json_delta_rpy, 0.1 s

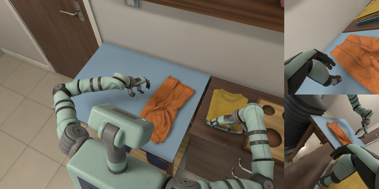R 508 -280 61, 0 1 -100, -18 98 1, 64, tips 13 1 105, 18 76 105, 3 77 105. L 551 155 83, 7 -21 -98, -94 31 -13, 28, tips 13 -19 104, 18 -60 106, 3 -60 105. Base. Camera -49 -249 1125, 45 32 -83, 46 -89 -10

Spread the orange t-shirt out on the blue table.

{"right": {"position": {"x": -3.8, "y": 1.0, "z": 7.3}, "rotation": {"roll": 0.0, "pitch": 0.0, "yaw": -1.0}, "grip": 0.52, "thumb": {"thumb_x": 0.2, "thumb_y": 2.7, "thumb_z": 0.0}, "index": {"index_x": 0.0, "index_y": -4.0, "index_z": 0.0}, "middle": {"middle_x": 0.0, "middle_y": -3.6, "middle_z": 0.0}}}
